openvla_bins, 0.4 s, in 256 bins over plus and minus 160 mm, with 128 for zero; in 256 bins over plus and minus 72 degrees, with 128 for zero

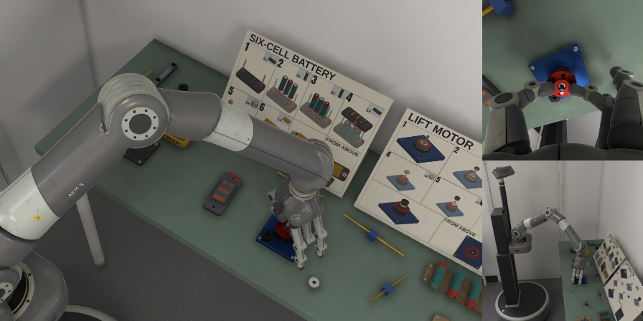R 117 164 1297, -10 57 81, 54 72 -44, 23, tips 0 -26 159, 30 94 176, 0 20 160, -30 95 176. Camera 1984, 10 -57 -81

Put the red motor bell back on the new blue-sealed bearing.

128 128 128 128 128 128 54 128 125 128 128 138 123 128 132 128 128 137 124
